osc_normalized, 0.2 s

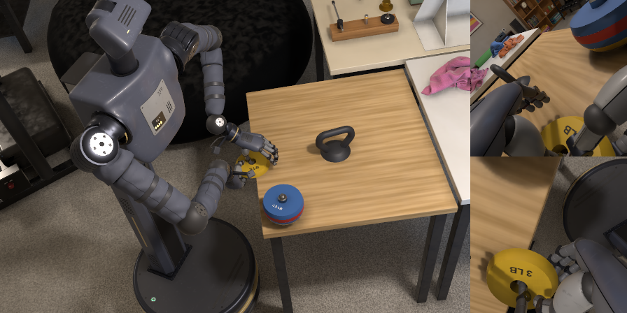R 209 215 24, -17 91 -37, 11 -36 -93, 38, tips 15 22 124, 21 76 126, 4 75 126, -13 72 122, -27 74 109. L 262 267 29, 24 5 -97, -96 -17 -24, 83, tips 15 -2 125, 21 -99 126, 4 -99 126, -12 -99 122, -28 -100 105. Base. Camera 974 -872 1640, -38 53 -76, 89 44 -14

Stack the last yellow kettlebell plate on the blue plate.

[-0.010, -0.008, 0.001, 0.000, 0.000, 0.000, 0.53, 0.000, 0.000, 0.000, -0.003, -0.011, -0.004, -0.001, -0.006, -0.002, 0.000, 0.000, 0.000, 0.000, 0.000, 0.000, -0.009, -0.004, 0.034, 0.000, 0.000, 0.000, -0.87, 0.000, 0.008, 0.001, 0.000, 0.000, 0.000, 0.000, 0.000, 0.000, 0.000, 0.000, 0.000, 0.000, 0.000, 0.000, 0.000, 0.000, 0.000]
